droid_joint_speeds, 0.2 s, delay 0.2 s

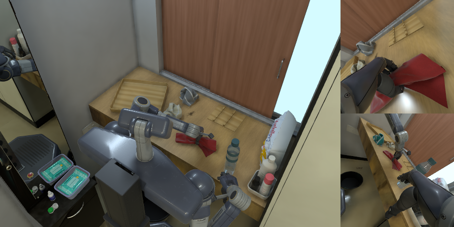R joints -50 -25 93 136 77 -100 -41, 293 -231 932, 15 15 -98, 71 67 21, 96, tips 15 -12 123, 21 105 125, 4 106 125, -13 107 122, -28 104 102. L joints 19 79 -108 82 41 -71 97, 565 73 814, 0 -1 -100, -95 -30 0, 38, tips 15 -22 124, 21 -75 125, 4 -74 125, -12 -69 122, -27 -71 109. Torso joints 550. Base. Camera -453 -498 2235, 55 43 -72, 60 -80 -1

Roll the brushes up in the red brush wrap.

[0.00, 0.00, 0.00, 0.00, 0.00, 0.00, 0.00, 0.00, 0.000, 0.000, 0.000, 0.000, 0.000, 0.000, 0.000, 0.000, 0.000, 0.000, 0.000, 0.000, 0.000, 0.000, 0.000, -0.10, -0.06, 0.10, -0.09, 0.02, -0.31, 0.29, 0.61, 0.000, 0.000, 0.000, 0.000, 0.000, 0.000, 0.000, 0.000, 0.000, 0.000, 0.000, 0.000, 0.000, 0.000, 0.000, 0.000, 0.000, 0.000, 0.00]
